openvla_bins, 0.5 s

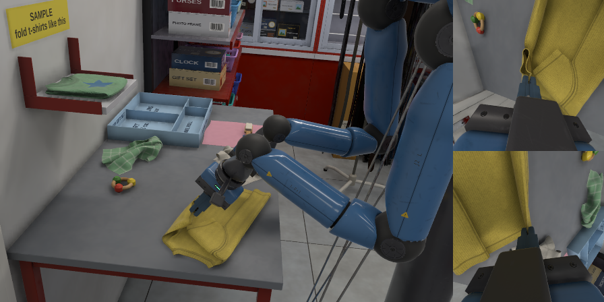R 6 78 1184, -57 61 55, -72 -69 4, 3. L -69 138 964, -56 62 55, 72 69 -4, 3. Base. Camera 1443, 7 -90 -43

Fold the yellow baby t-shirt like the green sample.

134 134 127 136 122 141 0 147 142 126 134 122 142 0 128 128 128
